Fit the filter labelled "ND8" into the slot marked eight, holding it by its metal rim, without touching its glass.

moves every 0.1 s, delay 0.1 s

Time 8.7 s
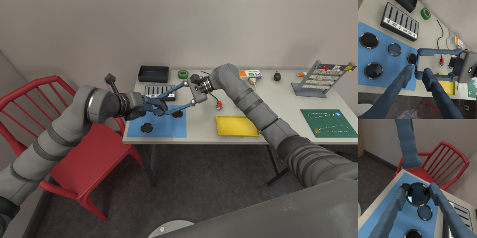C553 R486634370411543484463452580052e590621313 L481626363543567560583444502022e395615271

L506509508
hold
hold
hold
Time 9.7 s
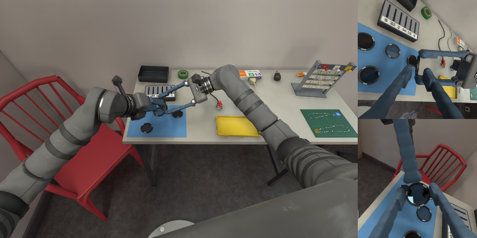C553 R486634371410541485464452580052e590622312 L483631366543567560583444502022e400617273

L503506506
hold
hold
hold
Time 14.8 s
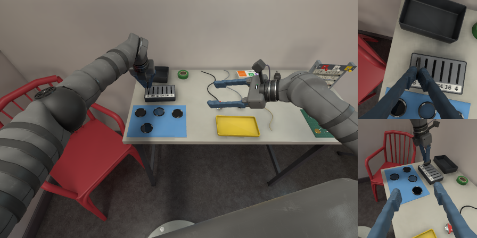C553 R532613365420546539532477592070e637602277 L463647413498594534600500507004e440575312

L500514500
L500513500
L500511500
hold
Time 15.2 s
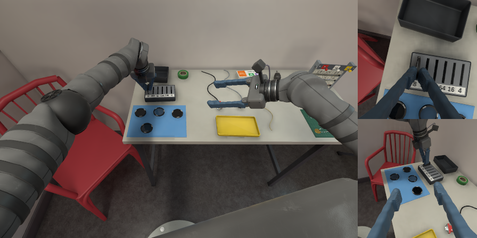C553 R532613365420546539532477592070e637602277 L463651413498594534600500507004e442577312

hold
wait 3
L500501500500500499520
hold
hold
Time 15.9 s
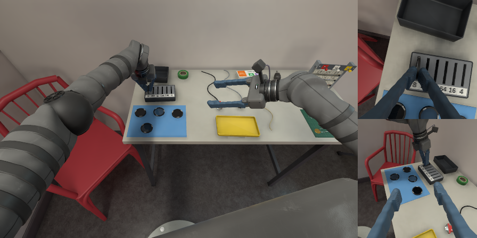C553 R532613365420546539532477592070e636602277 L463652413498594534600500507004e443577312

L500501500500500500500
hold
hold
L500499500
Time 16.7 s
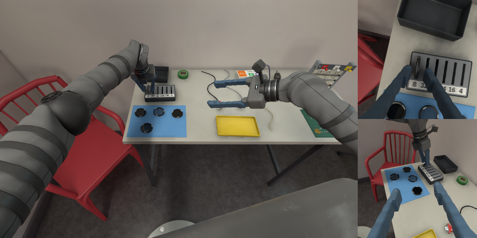C553 R532613365420546539532477592070e636602277 L463651413498594534600499507026e441577312

L500468493
L500459491
L500450489
L500445489
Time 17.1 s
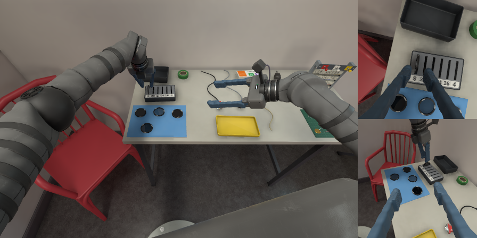C553 R533613365420546539532477592070e636602277 L464639411498594535600499507026e431572312

L500445489
L500449490
L500459492
L500471494
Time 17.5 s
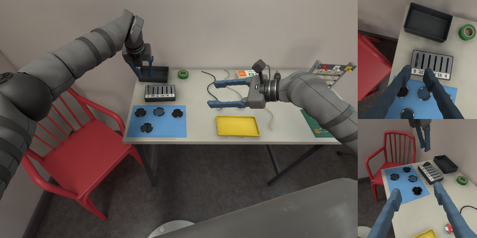C553 R532613365420546539532477592070e636602277 L464623408498594535600499507026e424564312

L500483496
hold
hold
hold
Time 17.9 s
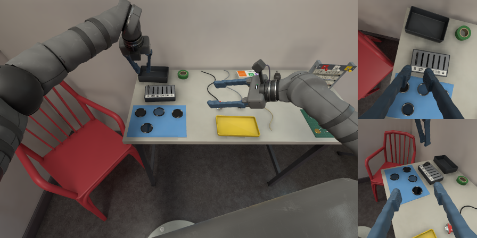C553 R532613365420546539532477592070e636602277 L464619407498594534600499507026e423561312

hold
hold
hold
hold
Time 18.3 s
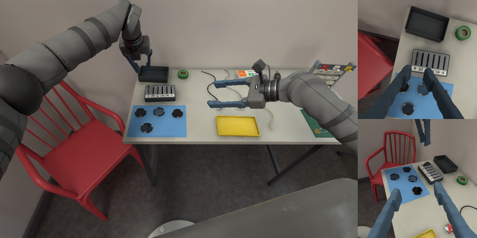C553 R532613365420546539532477592070e637602277 L464619407498594534600499507026e423561312

hold
hold
hold
hold
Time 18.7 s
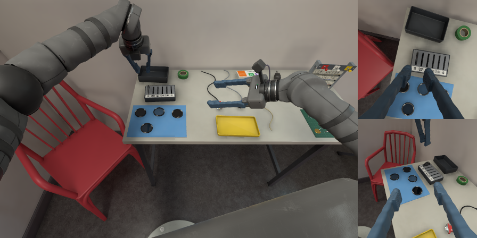C553 R532613365420546539532477592070e637602277 L464619407498594534600499507026e423561312

done
